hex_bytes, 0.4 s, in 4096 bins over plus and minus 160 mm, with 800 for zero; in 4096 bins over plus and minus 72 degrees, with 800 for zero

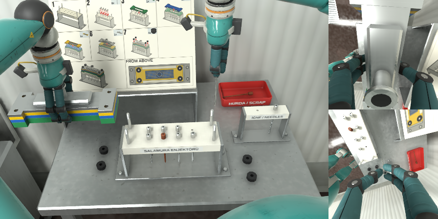R 106 410 598, 4 100 7, 26 -7 96, 0, tips 0 -9 145, 12 8 147, -12 8 147. L -268 477 556, 0 100 0, -1 0 100, 51, tips 0 33 145, 12 -35 147, -12 -35 146. Base. Camera 692, -3 66 75, 100 5 0

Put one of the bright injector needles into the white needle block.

9B44F683E8137BDB32FFA8008008008007FD7F4800800800800800800800800800B6C800800800800800800800800800800800800
